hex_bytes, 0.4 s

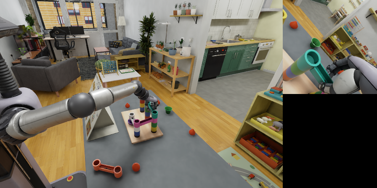R 57 486 673, 1 100 0, 94 -1 34, 17, tips 13 25 104, 20 54 105, 6 54 104, -9 36 47. Base. Camera 636, 0 49 87, 100 0 0

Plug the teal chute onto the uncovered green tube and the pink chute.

8098107A1800800800B067F371883680F88F81D80C88E81F800800800800800800
